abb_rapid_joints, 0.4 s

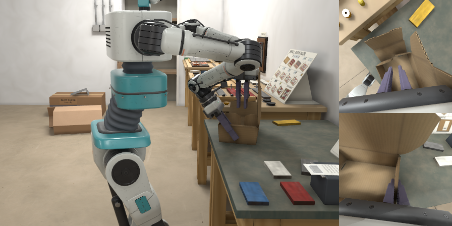R joints 82 10 -119 114 -134 97 -35, 409 -98 809, 53 -32 -79, -52 -85 0, 9. L joints 95 15 -105 80 -85 78 -71, 513 61 897, 4 3 -100, 72 -69 1, 20. Torso joints 371. Base. Camera -198 -1328 1225, 26 94 -23, 96 -26 0
T_ROB_R: MoveAbsJ [81.5,9.8,-119.1,113.6,-133.8,97.1,-34.9], vmax, fine, tool0;
T_ROB_R: g_MoveTo 8.7;
T_ROB_L: MoveAbsJ [95.0,15.5,-105.1,79.5,-85.1,77.9,-70.8], vmax, fine, tool0;
T_ROB_L: g_MoveTo 20.2;
Set_torso [370.6];
Set_base [0.0,0.0,0.0];

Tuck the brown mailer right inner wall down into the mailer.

T_ROB_R: MoveAbsJ [80.8,10.2,-120.2,112.2,-134.9,95.2,-35.3], vmax, fine, tool0;
T_ROB_R: g_MoveTo 0.5;
T_ROB_L: MoveAbsJ [93.7,13.9,-102.1,78.7,-81.4,77.3,-87.4], vmax, fine, tool0;
T_ROB_L: g_MoveTo 0.0;
Set_torso [369.1];
Set_base [0.1,0.0,0.0];
